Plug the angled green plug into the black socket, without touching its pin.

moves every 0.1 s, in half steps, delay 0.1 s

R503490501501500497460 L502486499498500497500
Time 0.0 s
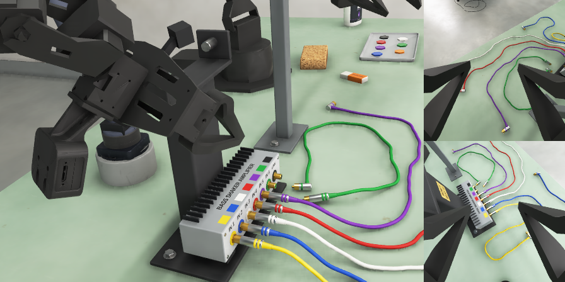C527 R497553356553572544560503420066 L575554456532560426408500460066

R511496509498488494460
R523502523491466487460
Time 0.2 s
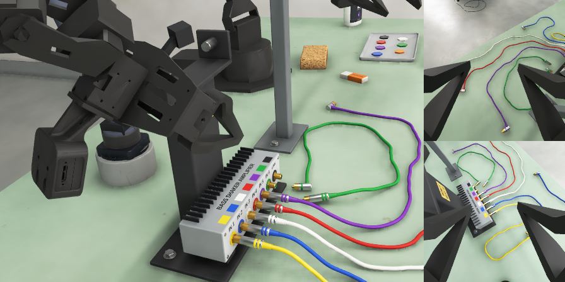C527 R497553356553572544561503421059 L575554456532560426408500460066

R537512538486444478461
R548514547481428472500
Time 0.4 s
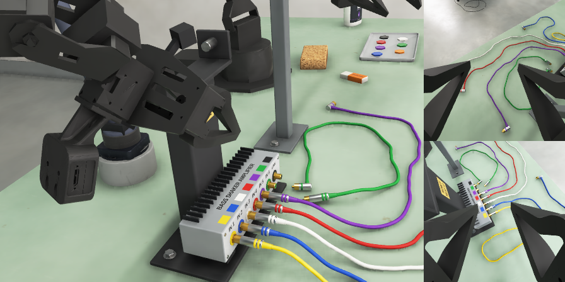C527 R498554358551572547569498427041 L575554456532560426408500460066

R554518555482418466500
R557520563482410462500
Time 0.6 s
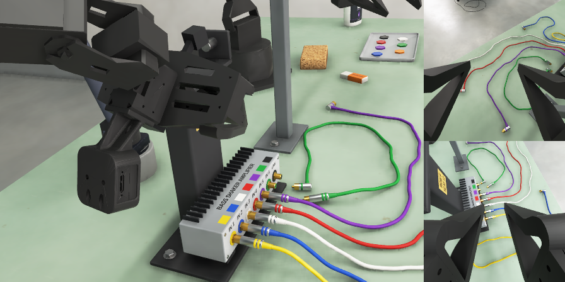C527 R502557362545571554585485449019 L575554456532560426408500460066

R555524571484402458500
R554528580486396454500
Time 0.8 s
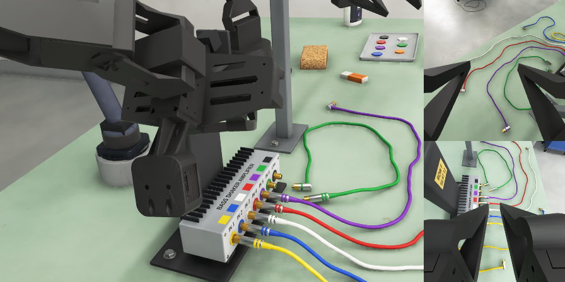C527 R505559366539571559592476468016 L575554456532560426408500460066

R554532584488390450500
R556534587490388446500
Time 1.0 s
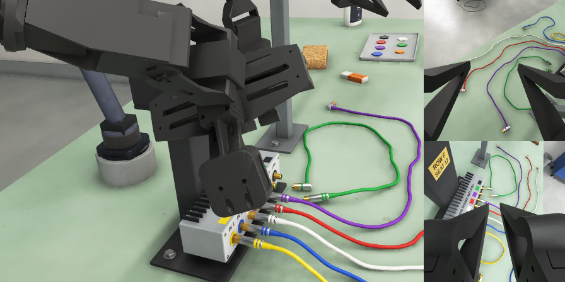C527 R509562372529569566593463497016 L575554456532560426408500460066

R555538589493384442500
R554540587494384441500
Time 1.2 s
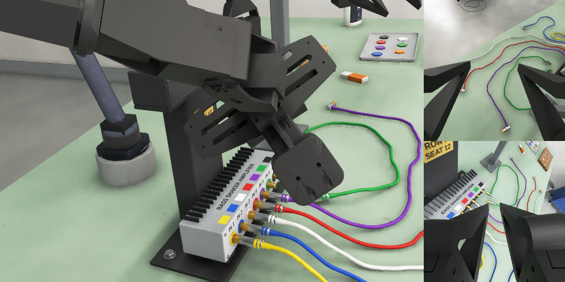C527 R513565378518568571582450527016 L575554456532560426408500460066

R550542585496382440500
R549544583498384439500
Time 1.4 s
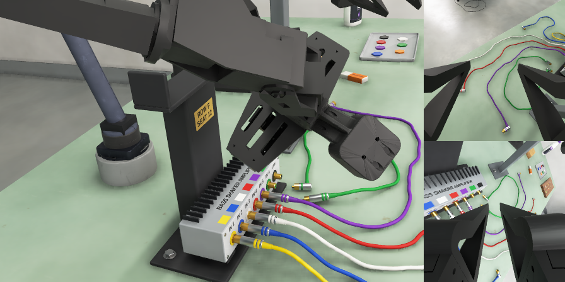C527 R517569384506568573560439552016 L575554456532560426408500460066

R547546581499382438500
R548548579501382437500
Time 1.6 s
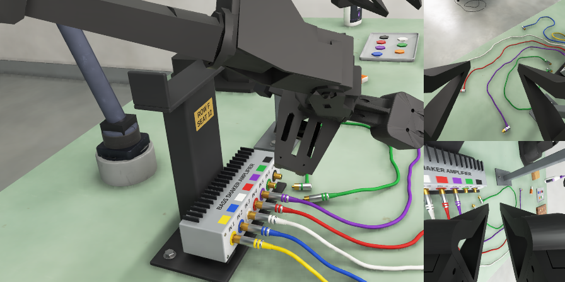C527 R520573390494569572530432567016 L575554456532560426408500460066

R549552576501382437500
R545558571501384437500
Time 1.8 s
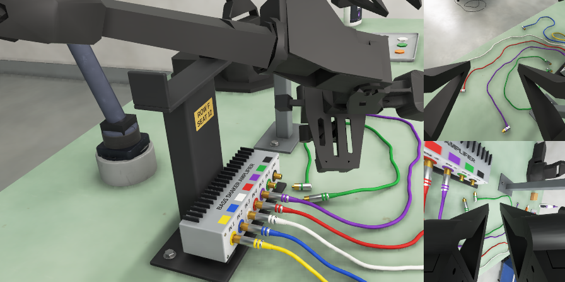C527 R524578396483571568496430571016 L575554456532560426408500460066

R536564568501386437500
R526568564502390438500
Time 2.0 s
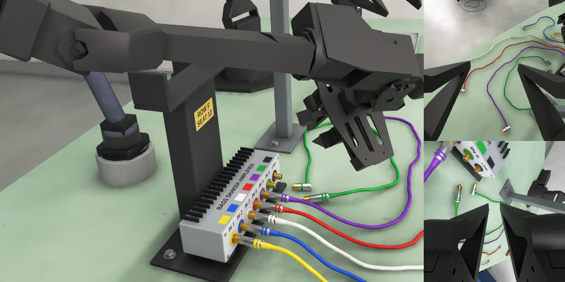C527 R528584402473576560454435561016 L575554456532560426408500460066

R514564560502400446500
R505554554500414454500
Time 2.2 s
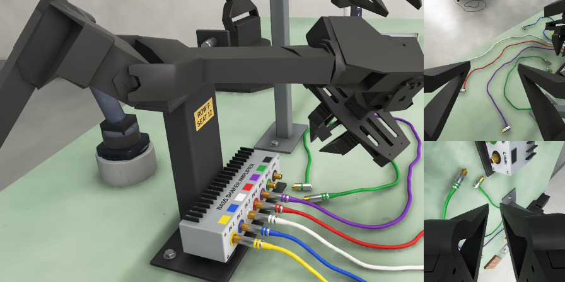C527 R529589406470579553434442548016 L575554456532560426408500460066

R498540544500432464500
R497526536500448471500
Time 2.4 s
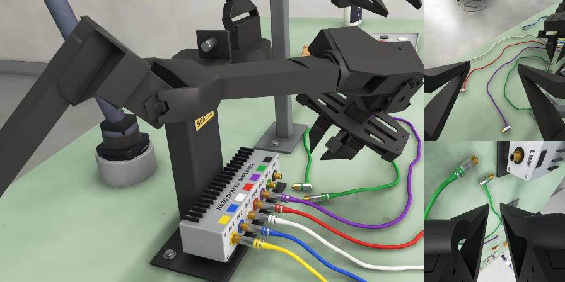C527 R529596410467583544417452528016 L575554456532560426408500460066

R499512527501464480500
hold
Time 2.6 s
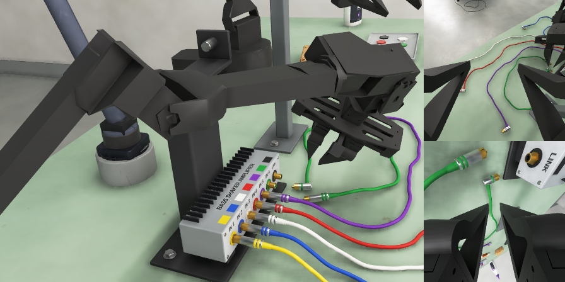C527 R529598412467585540411457518016 L575554456532560426408500460066

R502492511
hold
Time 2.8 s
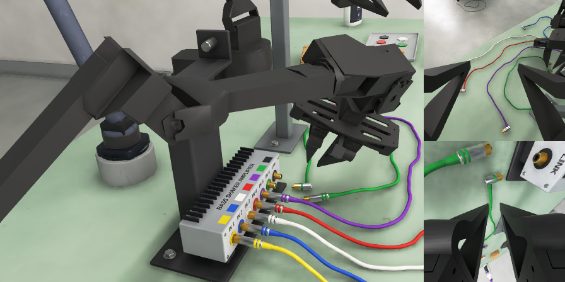C527 R529599413467586539410458515016 L575554456532560426408500460066

hold
R503480505504500492500
R503478501506500487500
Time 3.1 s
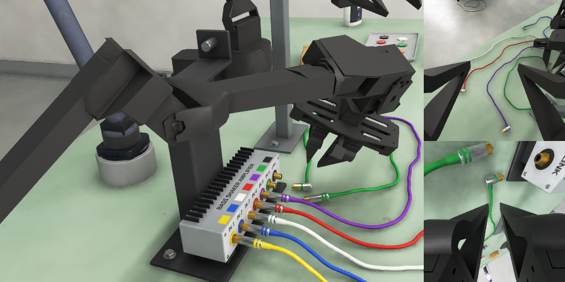C527 R529599413467586539410459515016 L575554456532560426408500460066

R500482500505502482500
R498474501
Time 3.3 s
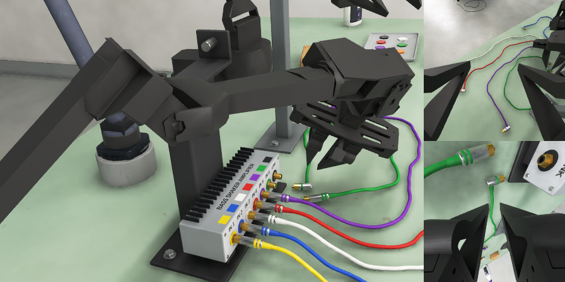C527 R529602413467586539410459515016 L575554456532560426408500460066

R495486503503502486500
R491518501499502496500
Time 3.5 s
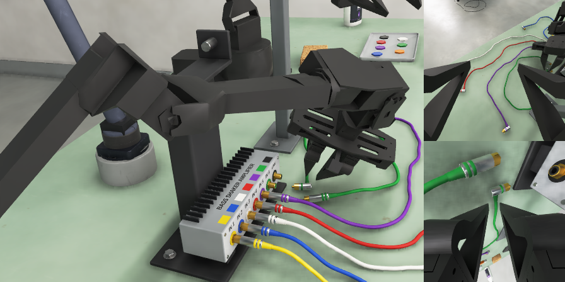C527 R528605412469587538409461516016 L575554456532560426408500460066

R493526500498502501500
R494522499498500501485
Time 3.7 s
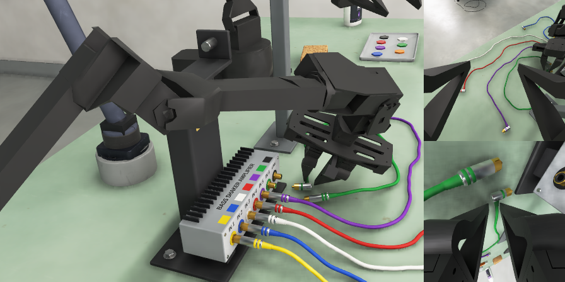C527 R527606412470587538409462517015 L575554456532560426408500460066

hold
hold
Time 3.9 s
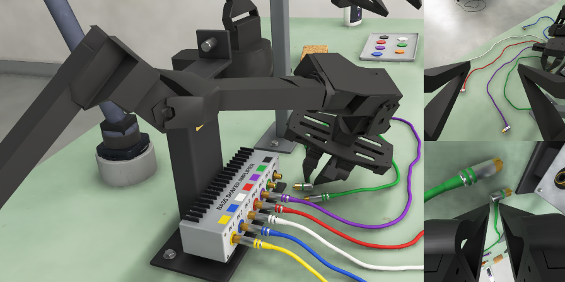C527 R528607412471587539409462517007 L575554456532560426408500460066

hold
hold
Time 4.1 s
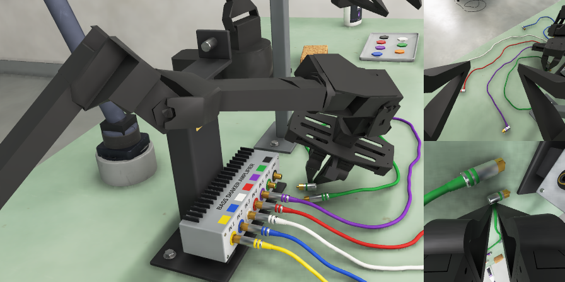C527 R528607412471587539409462517006 L575554456532560426408500460066

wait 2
R503484493500508500500
R516450484501520497500
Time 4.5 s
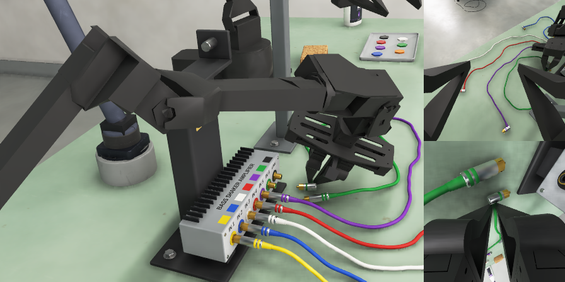C527 R528607412471587539409462517006 L575554456532560426408500460066

R524424472503532493500
R528400459505538489500
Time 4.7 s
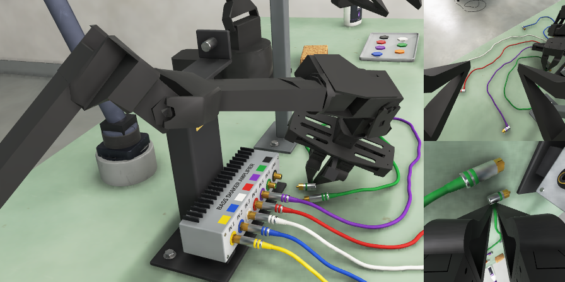C527 R528607411471587540410461520006 L575554456532560426408500460066

R525384452509540484500
R514386452511540481500
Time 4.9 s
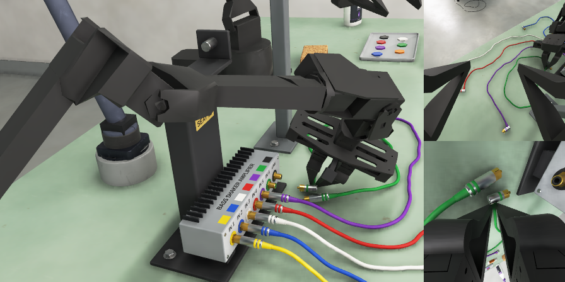C527 R529604407476588542413461532006 L575554456532560426408500460066

R493408468510534483500
R479430487507524486500
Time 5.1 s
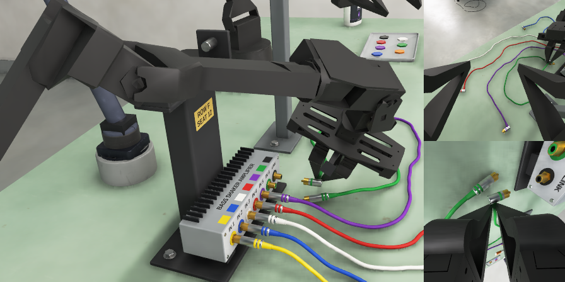C527 R530599403483588545416463540006 L575554456532560426408500460066

R478444500507514488500
hold
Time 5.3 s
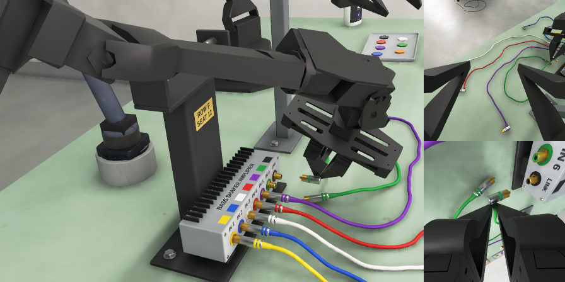C527 R528598401487588546418464545006 L575554456532560426408500460066

hold
hold
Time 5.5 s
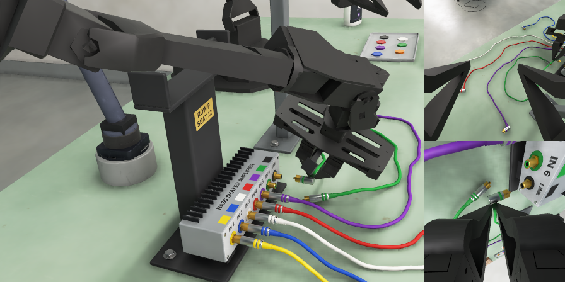C527 R526598401488588546419464546006 L575554456532560426408500460066

R498460508504500495500
R492468510502498499500
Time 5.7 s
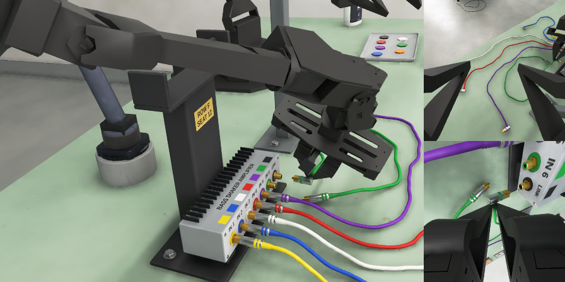C527 R526598401488588546419464546006 L575554456532560426408500460066

R486470512500496500500
R486470512500496500500
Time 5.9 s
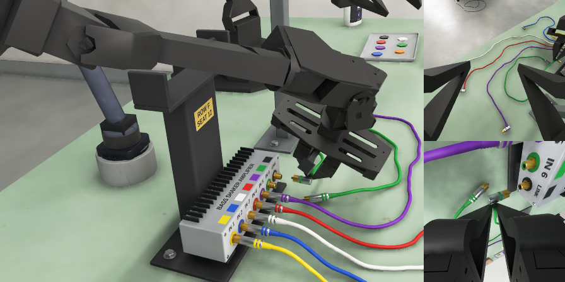C527 R526598402487588546419464547006 L575554456532560426408500460066

R492470510
hold
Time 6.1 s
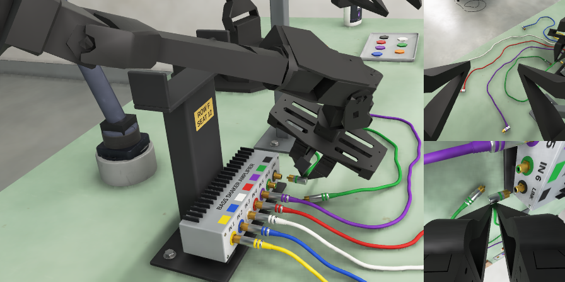C527 R524598402485588545419463546006 L575554456532560426408500460066

hold
hold
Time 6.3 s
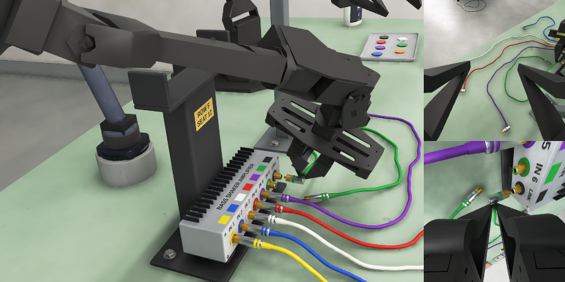C527 R523598402485588544419463546006 L575554456532560426408500460066

R500468507504496495500
R499468510
R498468511506494494500
hold
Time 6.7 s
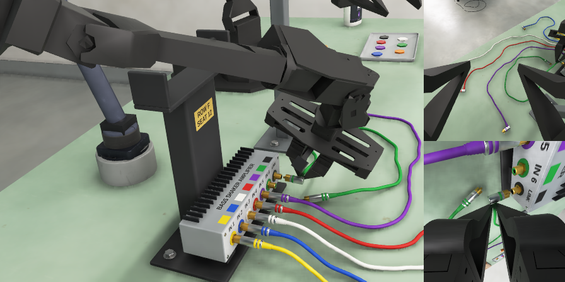C527 R523598402484588544419463545006 L575554456532560426408500460066

R498470511504496495500
R494470513
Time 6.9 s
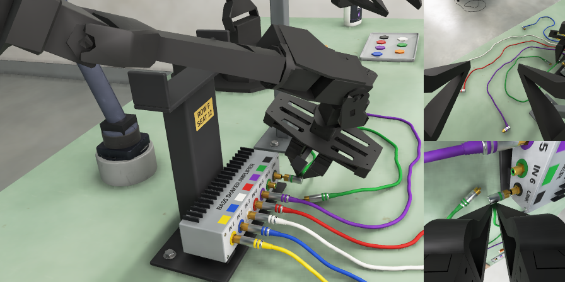C527 R523598403484588544418463544006 L575554456532560426408500460066

R488472518502498499500
R483472521503496501500
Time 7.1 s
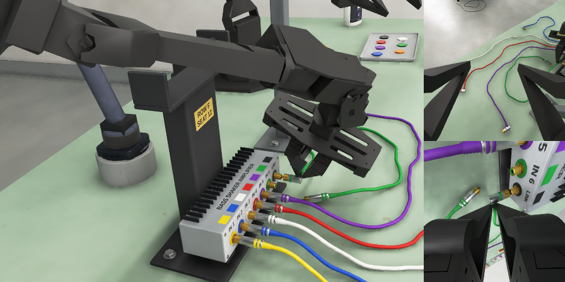C527 R522598403483588544418463544006 L575554456532560426408500460066

R481472522
hold
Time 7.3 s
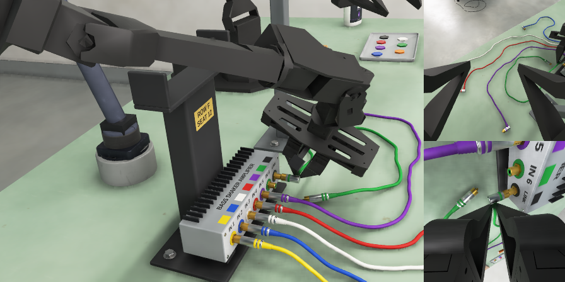C527 R521598403483588543418462544006 L575554456532560426408500460066

R488472518
hold
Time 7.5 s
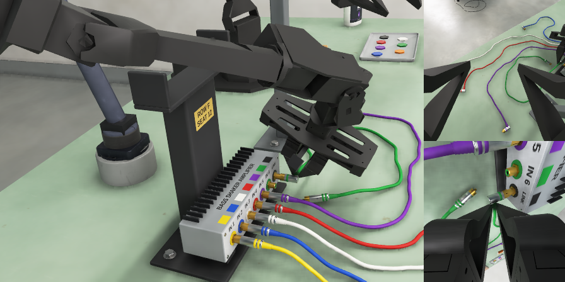C527 R521598403483588543418462544006 L575554456532560426408500460066

hold
R482474519503496501500
R471478522502494503500
R458480528500492507500
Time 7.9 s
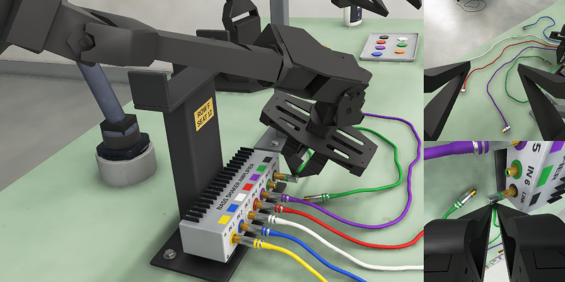C527 R521598404482588543418462544006 L575554456532560426408500460066

R446484534499490510500
R436486541498488511500
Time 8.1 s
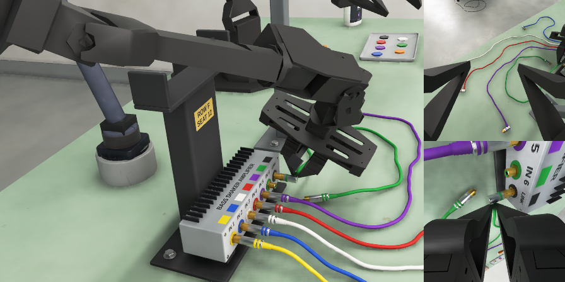C527 R521598404482588543419462544006 L575554456532560426408500460066

R429488545499486513500
R426490547
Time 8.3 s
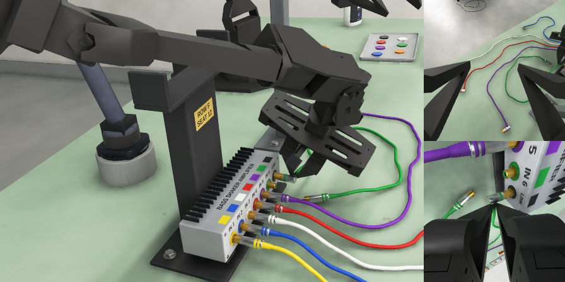C527 R520598404482589543419462544006 L575554456532560426408500460066

R427490546499486513500
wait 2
R456480535502490506500
R483472521504494499500
R504468507506500494500
R520466494504502492500
R525464490504504492500
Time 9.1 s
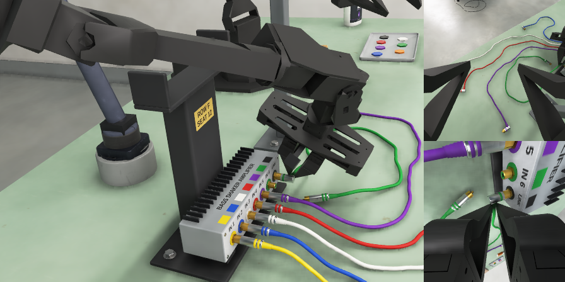C527 R520598404481589542419462544006 L575554456532560426408500460066

hold
hold
R517466496504502492500
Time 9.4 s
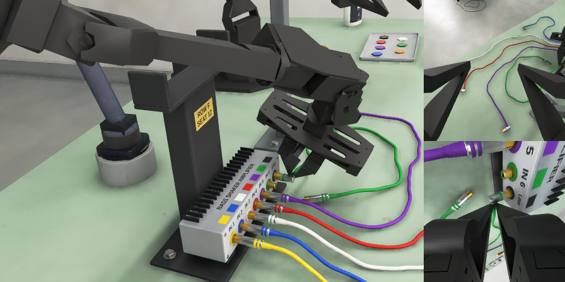C527 R520598404481589542419462544006 L575554456532560426408500460066

R508466502506500494510
hold
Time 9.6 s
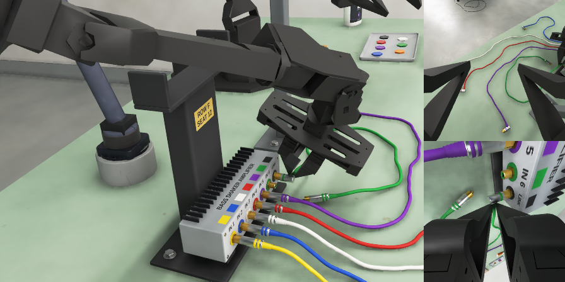C527 R520598404481589542419462544006 L575554456532560426408500460066

R507466503
hold
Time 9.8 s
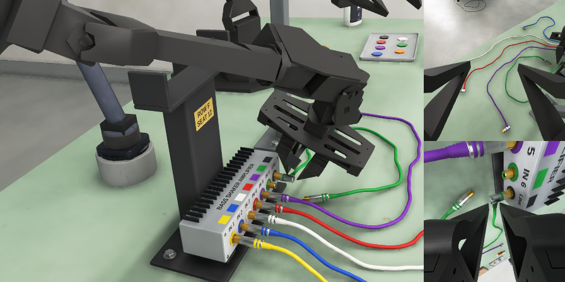C527 R520598404481589542418462544016 L575554456532560426408500460066

R507462503
R514434496506500491500
R520404487507500488524
R527380479
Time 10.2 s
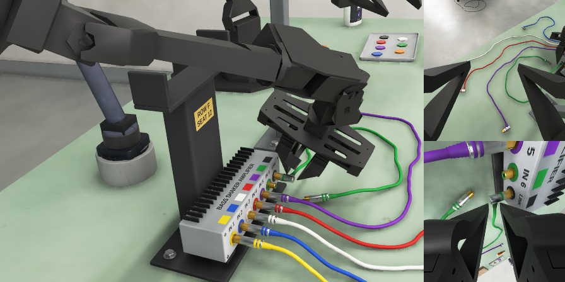C527 R520598403480589542419461544016 L575554456532560426408500460066

R533370478
R538394482504502492500
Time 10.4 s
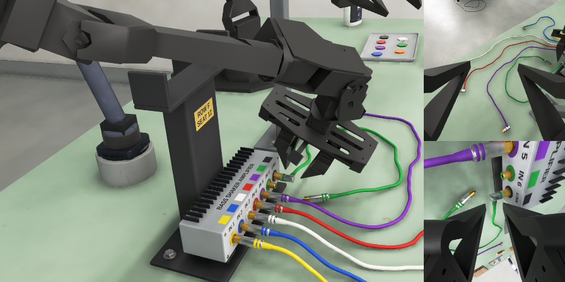C527 R521594402481589542419462544028 L575554456532560426408500460066

R542422487502502496500
R548428492
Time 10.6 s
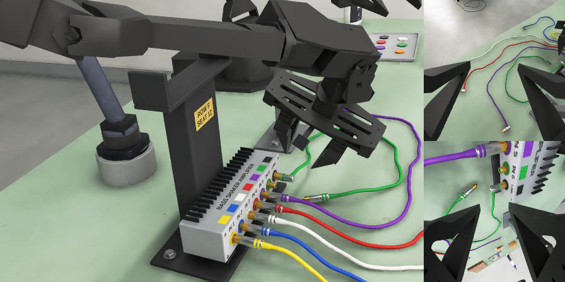C527 R523588400481589542418462544040 L575554456532560426408500460066

R547440495501500497500
R538456496
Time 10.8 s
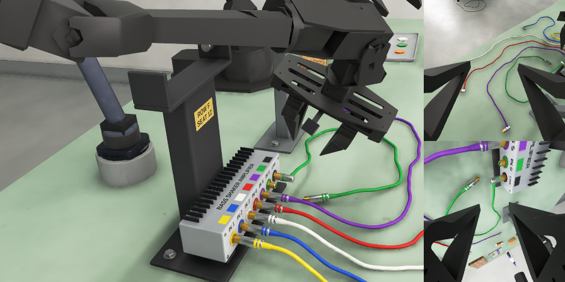C527 R526583399482589543418462544040 L575554456532560426408500460066

hold
R513478498
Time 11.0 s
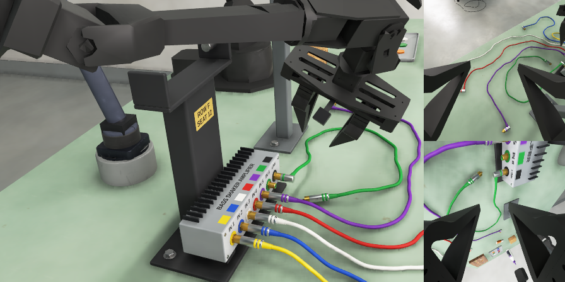C527 R529580399482589542419462544040 L575554456532560426408500460066

hold
hold
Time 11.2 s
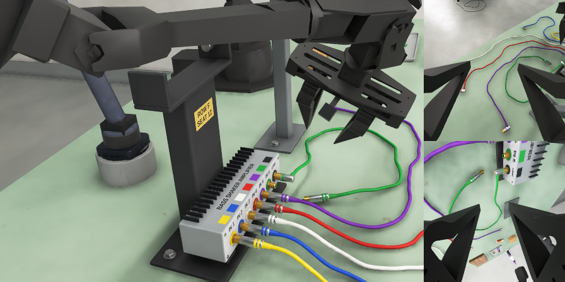C527 R530579398481589542418462544040 L575554456532560426408500460066

hold
hold
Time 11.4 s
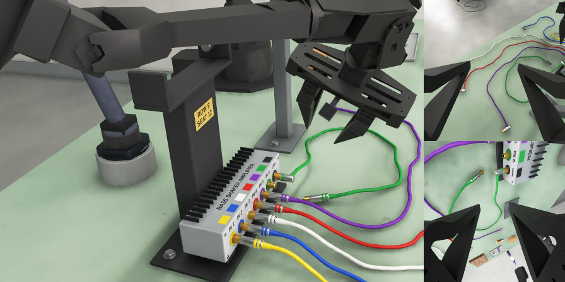C527 R530579398481589542418462544040 L575554456532560426408500460066

hold
hold
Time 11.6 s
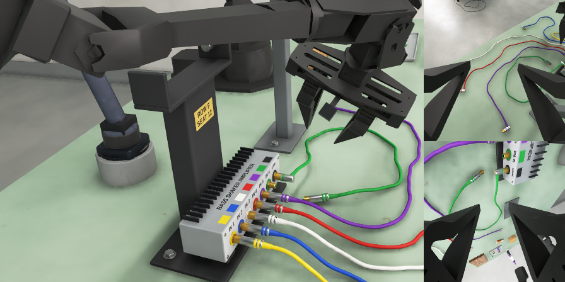C527 R530579398481589542418462544040 L575554456532560426408500460066

hold
hold
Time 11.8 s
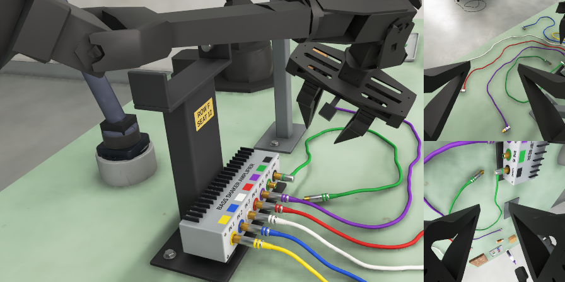C527 R530579398481589542418462544040 L575554456532560426408500460066

hold
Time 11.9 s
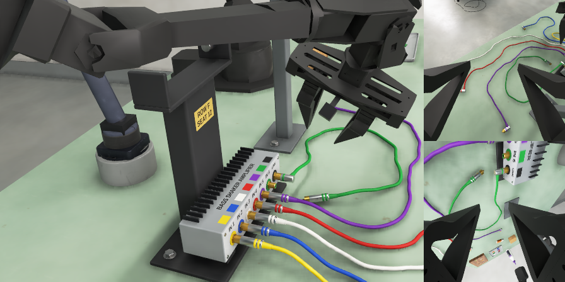C527 R530579398481589542418462544040 L575554456532560426408500460066

hold
hold
hold
hold
hold
hold
hold
hold
hold
R506484501
done
